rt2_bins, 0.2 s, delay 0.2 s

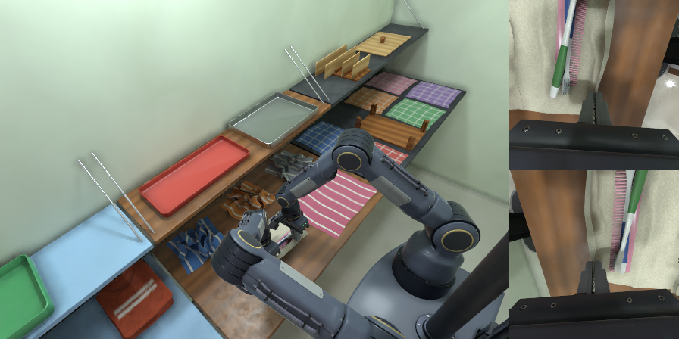R 462 -53 51, -18 0 -98, 98 0 -18, 2. L 472 95 52, -18 0 -98, -98 0 18, 2. Base. Camera 80 439 1013, 55 -47 -69, -71 -69 -10

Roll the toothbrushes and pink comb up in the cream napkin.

0 135 128 129 129 136 128 251 135 128 129 127 137 128 252 128 128 128
